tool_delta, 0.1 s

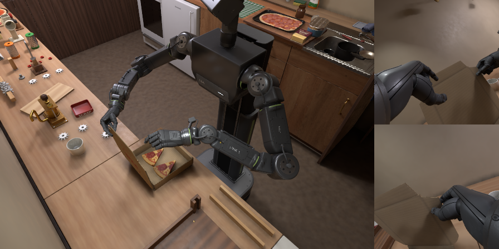R -301 771 682, 44 38 -81, -88 2 -47, 0, tips 14 40 102, 14 49 104, 5 38 53, -9 36 47, -18 35 43. L -132 712 583, -76 65 4, 63 72 27, 23, tips 12 -15 104, 13 -64 105, 6 -37 62, -9 -33 56, -18 -33 50. Base. Camera 970, 0 73 69, 100 1 0

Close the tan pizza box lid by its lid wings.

R498499501500500500500t502525484i506470482m500500500r500500500l500500500 L477455476499515474501t500500500i500500500m500500500l500500500 B500500500
